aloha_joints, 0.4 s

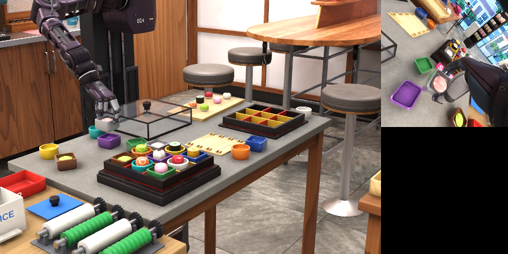R joints 58 87 -87 80 108 -25 -22, 429 -513 115, 0 0 -100, 100 5 0, 54, tips 13 6 104, 20 72 105, 6 72 105, -8 34 49, -18 34 44. Torso joints 752. Base. Camera 1602 -1562 607, -59 74 -32, 78 62 -1
[1.012, 1.513, -1.520, 1.396, 1.888, -0.441, -0.386, 0.67, 0.013, 0.006, 0.104, 0.020, 0.072, 0.105, 0.006, 0.072, 0.105, -0.008, 0.034, 0.049, -0.018, 0.034, 0.044, 0.752, 0.000, 0.000, 0.000]

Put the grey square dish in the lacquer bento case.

[1.041, 1.415, -1.487, 1.738, 1.058, -0.559, 0.553, 0.48, 0.013, 0.018, 0.105, 0.020, 0.066, 0.105, 0.005, 0.066, 0.104, -0.008, 0.035, 0.048, -0.018, 0.035, 0.043, 0.752, 0.000, 0.000, -0.001]
